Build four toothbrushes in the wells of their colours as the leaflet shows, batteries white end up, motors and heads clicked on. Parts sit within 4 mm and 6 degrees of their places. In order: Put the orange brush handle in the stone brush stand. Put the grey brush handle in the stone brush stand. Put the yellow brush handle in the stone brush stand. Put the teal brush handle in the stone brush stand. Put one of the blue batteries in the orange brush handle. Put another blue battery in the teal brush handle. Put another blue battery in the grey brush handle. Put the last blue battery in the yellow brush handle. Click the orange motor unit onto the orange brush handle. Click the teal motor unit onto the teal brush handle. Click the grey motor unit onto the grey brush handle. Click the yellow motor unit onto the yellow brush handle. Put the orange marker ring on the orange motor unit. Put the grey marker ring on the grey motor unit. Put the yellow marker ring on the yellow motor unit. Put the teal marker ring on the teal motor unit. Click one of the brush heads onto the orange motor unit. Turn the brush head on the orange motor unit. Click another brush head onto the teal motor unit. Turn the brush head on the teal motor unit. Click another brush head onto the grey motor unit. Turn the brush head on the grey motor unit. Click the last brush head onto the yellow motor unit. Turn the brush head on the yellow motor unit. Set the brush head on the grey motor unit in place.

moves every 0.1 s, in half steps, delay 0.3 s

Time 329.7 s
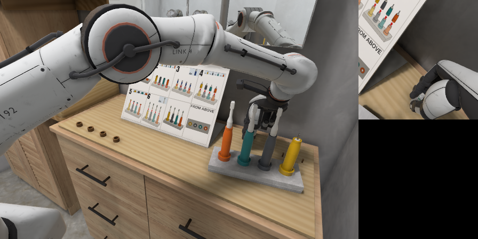C529 R566601403487599492523510597004t522552677i534574679m509581679r486557594l470556585e480512331

Rt500505498
Rt500505498i499496499r500500496l501501496
Rt501505498r500500496l501501496
Rt501506498r500500496
Rr500501496l500501497
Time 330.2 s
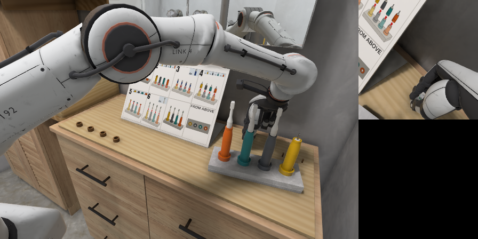C529 R566601403487599493523510597000t521554676i533571678m509580679r486557590l470556581e480512331

Rr500501496l500501497
R497490497m500494497r500501496l500501497
R497480497r499501496l500501497
R497464497
R497452497500502500500
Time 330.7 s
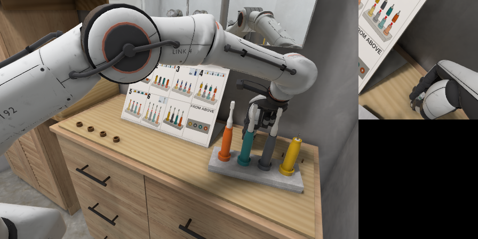C529 R566600403487599492523510597000t522555676i534570678m509580679r486558583l470558575e480512331

R499442494500514500500r500502498l500501499
R500438494500526498500t500503500m500497499r500502499
R500442492500532498500r500502500l501500501
R500448490501534498500t500504499i499498499
R502458483501534498500t500505498
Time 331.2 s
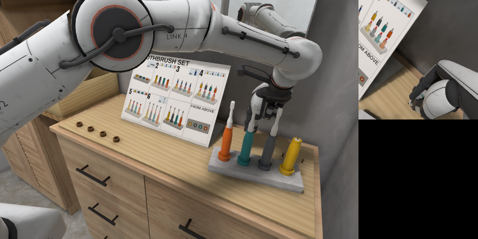C529 R566588402487599494532510594000t522555676i534570678m509578678r486560580l469559573e476504329

R503462479499534496500m500496498l500500499
R506466476499536496500t500505498i499496499m500495498r500501499
R506472474501536496500
R507480469501534498500r499501499
R508484465500534498500
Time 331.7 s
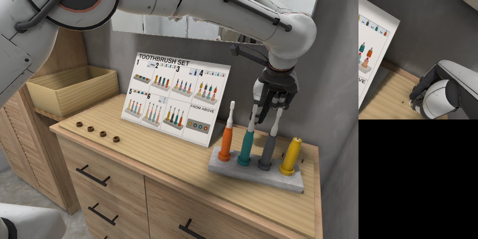C529 R567578399488599498559509581000t521556676i533570678m509578678r486560581l469559573e469494326

R512486464499536496500
R512484466499536496500
R517482467499534496500
R523480468499534496500t501507498i500499499r500500499
R530476470499534496500
